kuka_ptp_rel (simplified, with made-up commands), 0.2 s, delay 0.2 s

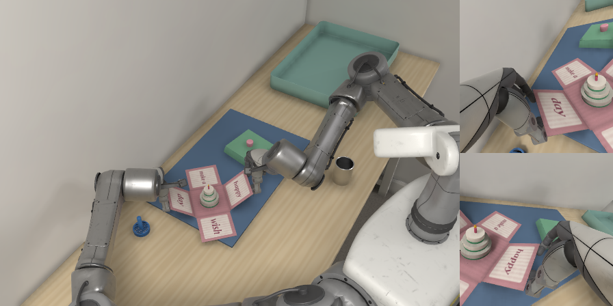R joints 78 47 -95 135 38 -96 142, 549 -86 852, 10 14 -98, 87 -49 2, 19, tips 16 26 123, 17 75 124, 7 47 80, -11 43 72. L joints 56 52 -50 90 -109 55 -160, 665 127 852, -7 -16 -98, -89 46 -2, 18, tips 16 -26 121, 17 -75 124, 7 -47 81, -11 -43 72. Torso joints 643. Base. Camera -59 542 1850, 52 -47 -71, -68 -74 -1

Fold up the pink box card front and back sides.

R: PTP_REL {A1 1.06, A2 -0.78, A3 1.22, A4 -0.70, A5 1.86, A6 -0.36, A7 -0.42}
R: GRIP(18.7)
L: PTP_REL {A1 0.96, A2 -0.13, A3 -0.03, A4 1.32, A5 -0.59, A6 1.10, A7 1.99}
L: GRIP(17.9)
